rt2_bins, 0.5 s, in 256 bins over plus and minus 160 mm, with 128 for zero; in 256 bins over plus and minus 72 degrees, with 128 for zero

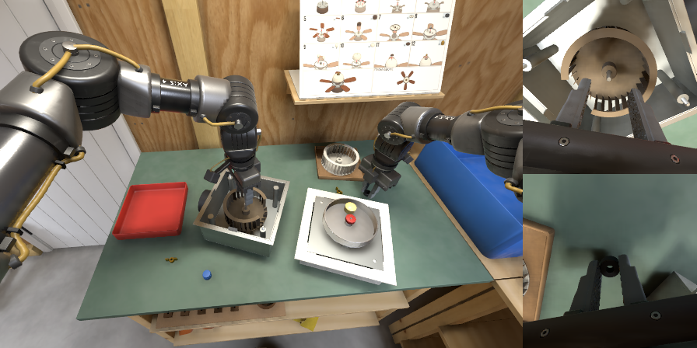R 629 -358 30, 0 0 -100, -87 -49 0, 22. L 537 48 134, 0 0 -100, 87 49 0, 45. Base. Head 0 47. Camera 130 0 650, 68 0 -73, 0 -100 0

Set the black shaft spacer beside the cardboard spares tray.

0 128 128 121 128 128 128 255 127 128 83 128 128 128 152 128 128 128 128 128
